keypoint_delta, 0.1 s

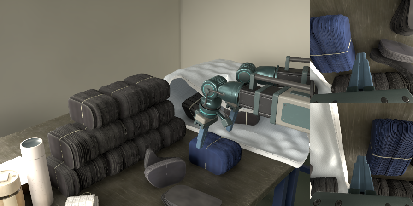R 269 615 1170, -16 97 16, -71 0 -70, 0. L 139 615 1045, -16 97 17, -72 0 -70, 0. Camera 737, -1 39 92, 100 3 0

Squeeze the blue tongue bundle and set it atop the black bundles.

R500517501504501502498501496 L500517501
